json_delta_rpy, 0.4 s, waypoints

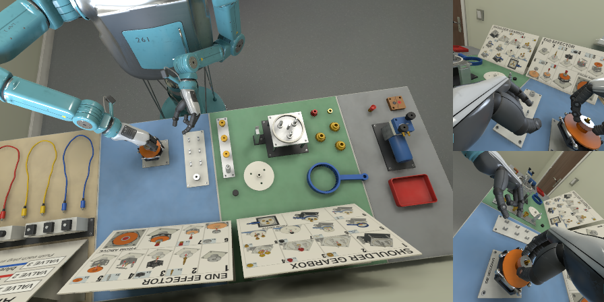R 452 -106 918, 0 0 -100, 48 88 0, 22, tips 15 29 124, 24 65 125, 6 67 125. L 408 18 921, 51 -64 -57, -78 -62 0, 18, tips 15 -24 124, 15 -71 126, 6 -44 74. Base. Camera 817 157 1734, -33 1 -94, 17 98 -5

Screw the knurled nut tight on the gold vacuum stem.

{"right": {"position": {"x": 0.9, "y": -0.4, "z": -0.2}, "rotation": {"roll": 0.1, "pitch": 0.0, "yaw": -29.9}, "grip": 0.08, "thumb": {"thumb_x": 2.0, "thumb_y": 10.4, "thumb_z": -2.9}, "index": {"index_x": -1.0, "index_y": -4.9, "index_z": -1.0}, "middle": {"middle_x": 0.0, "middle_y": -6.0, "middle_z": -2.0}}, "left": {"position": {"x": -0.1, "y": -0.5, "z": -0.2}, "rotation": {"roll": 0.0, "pitch": 0.0, "yaw": -0.2}, "thumb": {"thumb_x": -0.1, "thumb_y": -0.1, "thumb_z": 0.0}, "index": {"index_x": 0.1, "index_y": 0.4, "index_z": 0.3}, "middle": {"middle_x": 0.0, "middle_y": 0.0, "middle_z": -0.4}}, "base": {"forward": -0.1, "left": 0.0, "turn_left": 0.0}}
